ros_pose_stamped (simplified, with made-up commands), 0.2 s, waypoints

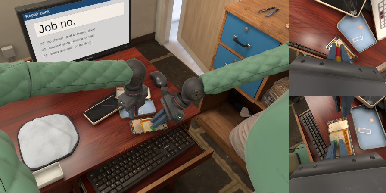R 607 -193 21, 19 65 -74, 96 -29 0, 13. L 661 -126 59, -2 0 -100, 28 -96 0, 13. Base. Camera 95 211 824, 58 -40 -71, -53 -85 4
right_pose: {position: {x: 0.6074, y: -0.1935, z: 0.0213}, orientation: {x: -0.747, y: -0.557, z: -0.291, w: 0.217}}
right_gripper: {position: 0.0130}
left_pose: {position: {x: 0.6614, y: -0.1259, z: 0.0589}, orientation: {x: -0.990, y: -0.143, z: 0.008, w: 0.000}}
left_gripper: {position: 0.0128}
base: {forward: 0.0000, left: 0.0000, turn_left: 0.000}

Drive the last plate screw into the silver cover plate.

right_pose: {position: {x: 0.6066, y: -0.1938, z: 0.0148}, orientation: {x: -0.749, y: -0.558, z: -0.286, w: 0.215}}
left_pose: {position: {x: 0.6622, y: -0.1266, z: 0.0585}, orientation: {x: -0.926, y: -0.378, z: 0.008, w: -0.001}}
left_gripper: {position: 0.0000}
base: {forward: -0.0001, left: -0.0001, turn_left: 0.000}
